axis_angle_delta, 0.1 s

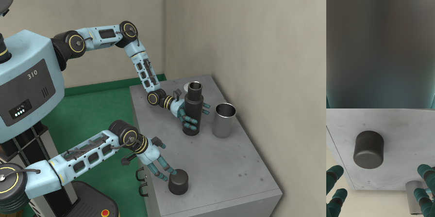R 533 137 141, 35 41 -84, -76 65 0, 96, tips 18 -56 131, 19 56 131, -19 56 131, -19 -57 131. L 536 426 106, 100 -5 0, -5 -100 0, 91, tips 19 54 131, 19 -53 131, -19 -54 131, -19 55 131. Camera 819 -330 913, -38 62 -69, 85 52 0

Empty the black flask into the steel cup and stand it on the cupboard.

right position: 0.0 0.0 0.0; gripper: 9.7; thumb: 0.0 -0.1 0.0; index: 0.0 0.0 -0.1; middle: 0.0 0.1 0.0; ring: 0.0 0.0 0.0
left position: -1.7 0.1 0.1; gripper: 11.0; thumb: 0.0 0.9 0.0; index: 0.0 -1.0 0.1; middle: 0.0 -0.9 0.0; ring: 0.0 0.9 0.0
